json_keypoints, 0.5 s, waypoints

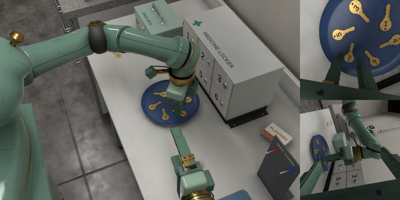R 461 -79 166, 11 99 -1, 0 1 100, 110. L 562 112 41, 0 0 -100, 71 71 0, 27. Camera 299 -413 800, 19 60 -78, 93 -37 -5
{"right": {"points": [447.2, -197.9, 167.6, 461.0, -79.5, 101.2, 460.4, -77.8, 231.2]}, "left": {"points": [562.2, 112.1, 161.0, 578.9, 128.9, 41.1, 545.8, 96.0, 40.9]}}

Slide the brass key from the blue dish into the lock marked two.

{"right": {"points": [447.1, -198.0, 167.5, 460.9, -79.6, 101.1, 460.4, -77.9, 231.0]}, "left": {"points": [567.1, 107.4, 134.7, 583.2, 124.5, 14.7, 550.3, 91.4, 14.6]}}
